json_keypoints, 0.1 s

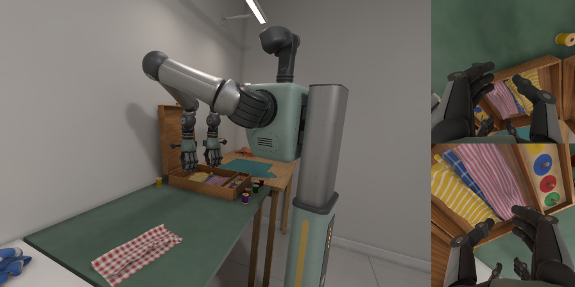R 431 -32 142, 0 0 -100, -97 23 0, 31, tips 0 -25 145, 23 23 146, 0 24 146, -23 24 146. L 464 118 141, 0 0 -100, 97 -23 0, 32, tips 0 26 145, 23 -24 146, 0 -24 146, -23 -24 146. Base. Camera -274 823 437, 61 -77 -16, -78 -63 5
{"right": {"points": [431.2, -32.6, 261.9, 456.4, -38.0, 142.0, 406.4, -26.3, 141.9], "thumb": [0.0, -25.1, 144.7], "index": [23.0, 23.5, 146.3], "middle": [0.0, 24.0, 146.4], "ring": [-23.0, 24.0, 146.5]}, "left": {"points": [464.0, 118.3, 260.5, 489.2, 112.0, 140.5, 438.3, 123.8, 140.6], "thumb": [0.0, 26.0, 145.1], "index": [23.0, -23.7, 146.4], "middle": [0.0, -23.9, 146.4], "ring": [-23.0, -23.7, 146.2]}, "base": [0.0, 0.0, 0.000]}

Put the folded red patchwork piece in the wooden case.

{"right": {"points": [410.1, -11.3, 260.3, 434.6, -18.0, 140.2, 385.6, -1.9, 140.4], "thumb": [0.0, -25.3, 144.8], "index": [23.0, 23.6, 146.2], "ring": [-23.0, 23.9, 146.4]}, "left": {"points": [456.5, 138.6, 258.7, 480.9, 130.9, 138.6, 431.1, 147.2, 138.9], "thumb": [0.0, 25.3, 144.4], "index": [23.0, -23.5, 146.3], "middle": [0.0, -24.2, 146.2], "ring": [-23.0, -23.5, 146.3]}}
